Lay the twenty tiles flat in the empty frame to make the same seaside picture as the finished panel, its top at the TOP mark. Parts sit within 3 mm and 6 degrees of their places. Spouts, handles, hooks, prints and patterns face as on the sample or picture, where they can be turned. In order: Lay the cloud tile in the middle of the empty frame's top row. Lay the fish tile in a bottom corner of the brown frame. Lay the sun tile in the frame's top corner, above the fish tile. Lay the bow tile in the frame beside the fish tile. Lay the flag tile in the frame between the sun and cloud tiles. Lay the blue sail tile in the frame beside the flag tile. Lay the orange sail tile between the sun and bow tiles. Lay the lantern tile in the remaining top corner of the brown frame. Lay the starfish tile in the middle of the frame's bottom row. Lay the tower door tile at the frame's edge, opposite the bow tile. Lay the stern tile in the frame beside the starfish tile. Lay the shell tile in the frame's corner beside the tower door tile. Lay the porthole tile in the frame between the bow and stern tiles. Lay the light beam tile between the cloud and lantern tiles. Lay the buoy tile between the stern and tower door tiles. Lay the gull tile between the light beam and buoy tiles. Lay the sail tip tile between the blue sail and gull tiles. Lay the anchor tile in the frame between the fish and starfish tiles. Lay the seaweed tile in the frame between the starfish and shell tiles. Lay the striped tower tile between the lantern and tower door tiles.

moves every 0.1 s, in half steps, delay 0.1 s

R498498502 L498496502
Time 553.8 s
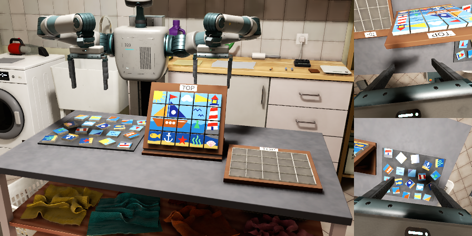C520 R410596601500600500401500514128e353539663 L539596609500600500401500514128e588540677

R498492502 L498492502
R498480502e506486498 L498478502e496482494
R498460504e504466498 L498460502e496464496
R498442504e506450498 L498440502e496448496
R498434504e506444498 L498434504e496444494
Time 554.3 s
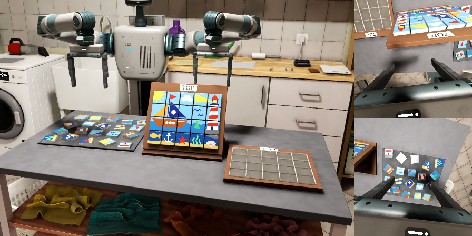C520 R410593600500600500401500514128e353537663 L539593608500600500401500514128e588538677

R498434504e506444498 L498434504e496442494
R500440502e506446496 L498438502e496442494
R500452502e502450496 L498452502e498444496
L498468502
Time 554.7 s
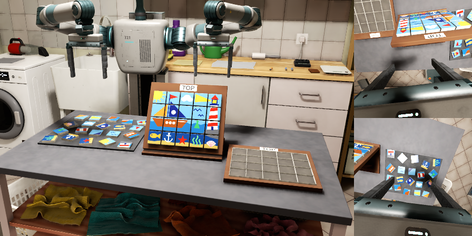C520 R410582601500600500401500514128e353527663 L539583609500600500401500514128e588528677

R498486504
hold
hold
R498496502
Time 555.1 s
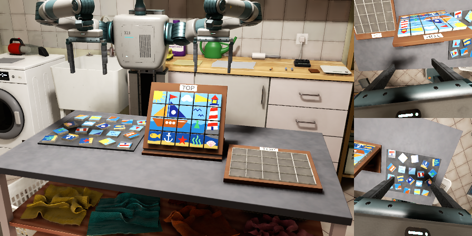C520 R411579601500600500401500514128e353523663 L539579609500600500401500514128e588524677

hold
hold
B500501498
B498506491
B496514481
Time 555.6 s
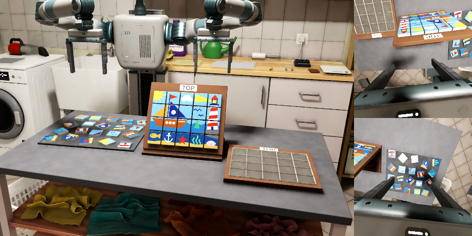C520 R410579601500600500401500514128e353523663 L539579608500600500401500514128e588524677

B494523469
B493530459
B492537449
B491544441
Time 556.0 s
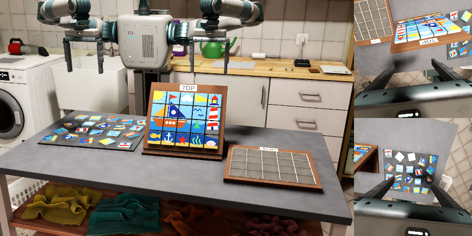C520 R405579605500600500403500522128e353523672 L534579603500600500402500522128e589524667

B490549433
B489554426
B489557421
B489560418
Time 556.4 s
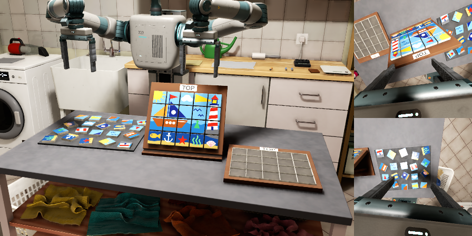C520 R396579617500600500408500540128e357523692 L522579591500600500408500540128e588524644

B488561416
B488561416
B488560417
B489558420
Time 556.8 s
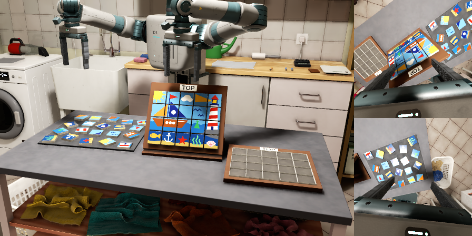C520 R388579634500600500420500561128e367523717 L504579579500600501420500560128e580524615

B489555424
B490550430
B491545438
B492539446
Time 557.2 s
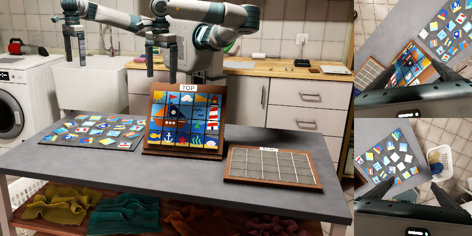C520 R384579651500600500436500576128e381523736 L485579572500600501435500576128e567523591

B493532455
B494525465
B495517476
B497509487
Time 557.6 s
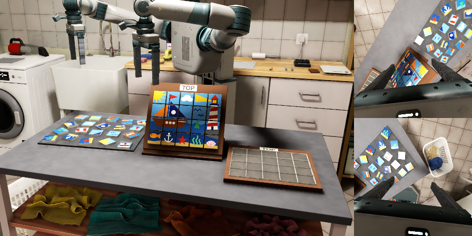C520 R383579662500600500446500584128e392523747 L472579570500600501446500584128e556523578

hold
hold
hold
hold
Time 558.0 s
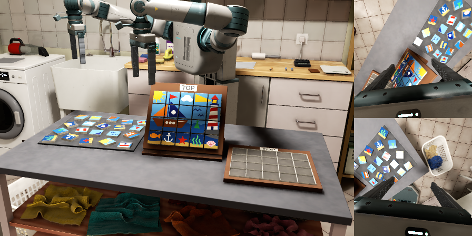C520 R383579665500600500448500586128e394523749 L470579570500600500448500586128e554523576

hold
hold
Le495480506
Le496464512
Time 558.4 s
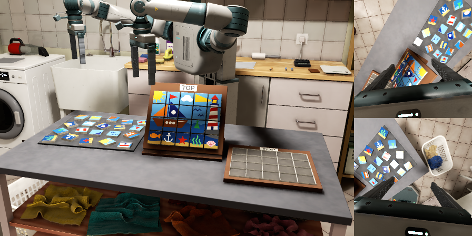C520 R383579664500600500448500586128e394523748 L470579570500600500448500586128e555524576

Le496450518
Le495446519
Le495444522
Le491442524
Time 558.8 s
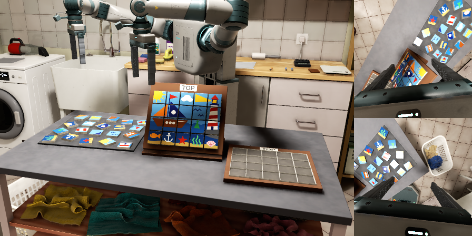C520 R383579664500600500448500586128e394523748 L470579570500600500448500586128e555517578

Le489440527
Le488438528
Le484438530
Le484444530
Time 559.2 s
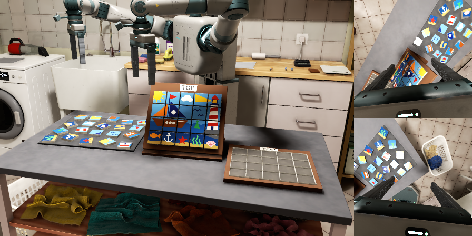C520 R383579664500600500448500586128e394523748 L470579570500600501448500586128e555507582

hold
Le486476514
hold
hold
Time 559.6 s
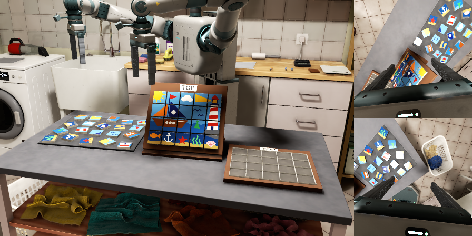C520 R383579664500600500448500586128e394523748 L470579570500600500448500586128e554500586

hold
hold
R502498520500504500500 L490502513500494500460e484510495
R506498538500508500500 L476508524500488500460e473518489
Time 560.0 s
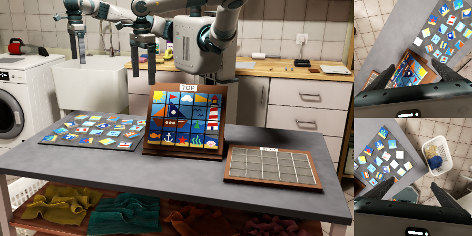C520 R383579664500600500448500586128e394523748 L470579570500600500448500585128e553499587

R508498565500512500500 L455518541500482500460e456528485
R512498588500514500500 L438526556500476500471e440536483
R514500611500516500500 L423536569500474500500e422546482
R518498626498518499500 L412544579500472500500e410554482
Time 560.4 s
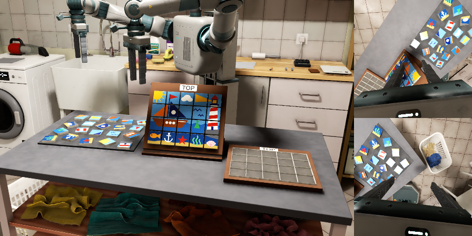C520 R384579674500600500454499589128e392522757 L463582576500600500439500580060e548502585

R520498636498518499500 L406550584500472500500e398564483
R521498639501518498500 L402552586499472502500e394558493
R522498640501518498500 L402554586500472503500e390540507
R521498641501518498500 L403556584500472503500
